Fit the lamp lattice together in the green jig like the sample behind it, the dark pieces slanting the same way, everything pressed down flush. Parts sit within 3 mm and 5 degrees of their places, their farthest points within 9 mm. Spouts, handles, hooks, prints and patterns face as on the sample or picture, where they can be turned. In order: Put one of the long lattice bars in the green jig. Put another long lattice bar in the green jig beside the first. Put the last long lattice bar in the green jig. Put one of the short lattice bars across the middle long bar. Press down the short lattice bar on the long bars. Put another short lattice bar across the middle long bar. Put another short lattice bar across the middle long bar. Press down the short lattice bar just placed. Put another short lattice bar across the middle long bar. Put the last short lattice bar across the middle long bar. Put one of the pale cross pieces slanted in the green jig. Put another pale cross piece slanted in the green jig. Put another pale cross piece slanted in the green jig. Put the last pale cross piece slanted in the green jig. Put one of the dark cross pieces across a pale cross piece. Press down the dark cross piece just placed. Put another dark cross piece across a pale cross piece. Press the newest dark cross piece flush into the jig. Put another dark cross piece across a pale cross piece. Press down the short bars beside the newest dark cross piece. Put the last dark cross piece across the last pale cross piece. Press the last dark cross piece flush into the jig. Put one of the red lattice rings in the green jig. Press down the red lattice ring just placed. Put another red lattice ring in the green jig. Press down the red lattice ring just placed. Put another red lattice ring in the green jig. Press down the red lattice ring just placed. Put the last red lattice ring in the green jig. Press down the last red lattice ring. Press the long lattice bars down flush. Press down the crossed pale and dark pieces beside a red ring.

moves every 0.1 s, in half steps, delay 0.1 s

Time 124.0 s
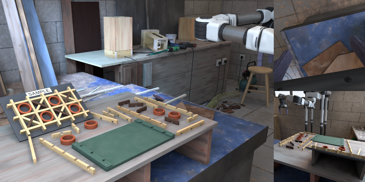C518 R651578581500600500426500432110e568533548

hold
B502502503
B507509510
B513518521
B520527531
B525533540
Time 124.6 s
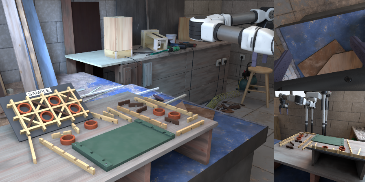C518 R636578579500600500430500429110e554533542

B528538545
B529541547
B529541547
B527538545
B524533539
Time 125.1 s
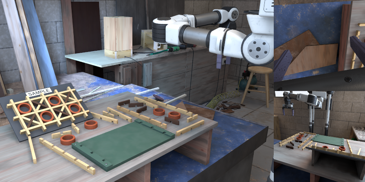C518 R593578570500600500441500419110e522533523

B519526531
B513517521
B506508510
hold
hold
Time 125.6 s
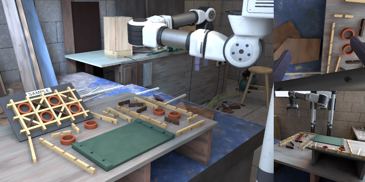C518 R570578562500600501448501415110e499533506

hold
hold
hold
hold
R489510504500502500460
R476522511500504500460
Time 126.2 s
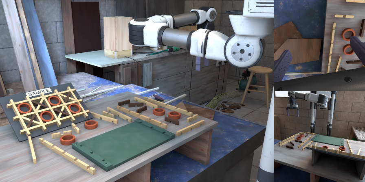C518 R571578562500600500448500415110e500533507

R456540522500508500460
R441554532500512500500
R428566536500516500460
R422570539500516500460
R420570539500516500460
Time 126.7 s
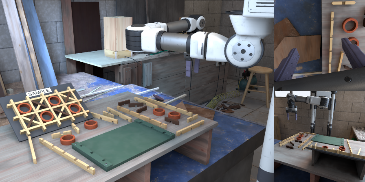C518 R557591568500600500440500420067e496540501

R422570539500516500463
R422572539500516500500
R424570537502516500500
R439566529502512500500
R459560520502508500500
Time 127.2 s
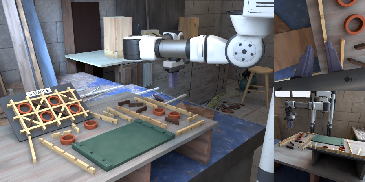C518 R539608577500600499430500429023e495547498

R480550511
R493534505500502500500
R500518502
R500506500
hold
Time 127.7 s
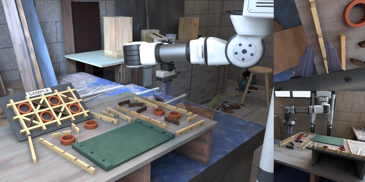C518 R533619580500600499427500432023e496552498

hold
hold
R503530494502500502500e501522494
R506558489502502502500
R506566489
R501548496
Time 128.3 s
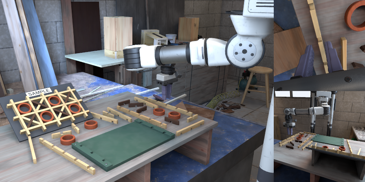C518 R534624579500600500427500432023e496555497

R498534500
R500524500
R500514500
hold
hold
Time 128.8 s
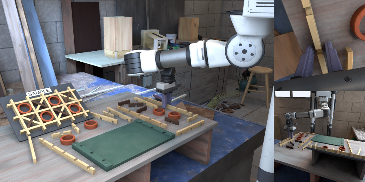C518 R534633578499600500427500432023e497559497

R500500500500500500477
hold
hold
hold
hold
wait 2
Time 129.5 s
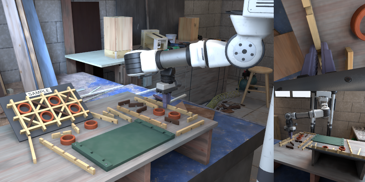C518 R534633578499600500427500432008e497559497

hold
R500476500
R499454496500498500500
R481446475500486500500
R463456450500472500500
R449472434500464500500e470494429
R446486429498460500500e473504421
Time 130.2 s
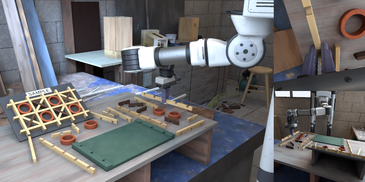C518 R530624574499600501433500426008e493554492

R446496427498460500500
R446498427498458500500
R446500427500458500500
R444500427500460500500
R444500427500460500500
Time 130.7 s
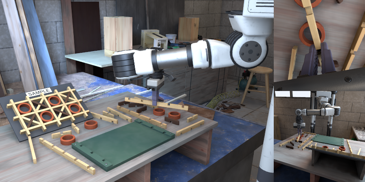C518 R515622554499600500467500406008e487555466

R444500429498460500500e498504419
R446500429498458500500e502506417
R446500429500458500500e506504418
R446500427500460500500e508498414
R446500429500460500500e512498419
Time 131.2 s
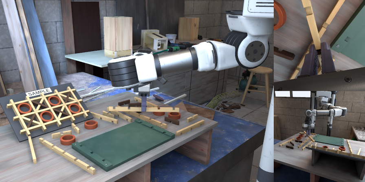C518 R503622537499600500499500400008e487555448

R446500429500460500500e517504424
R446500429500460502500
R444500427500458502500
R444500427498458500500
R444502429498460500500
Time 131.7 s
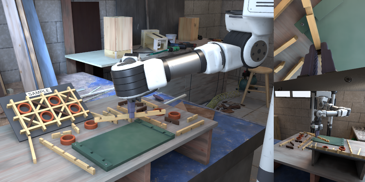C518 R487622517499600500538501408008e492555425

R446504429500460500500
R451506436500464500500e526506447
R458510443500468500500e524512457
R471516461500478500500
R483518477500488502500
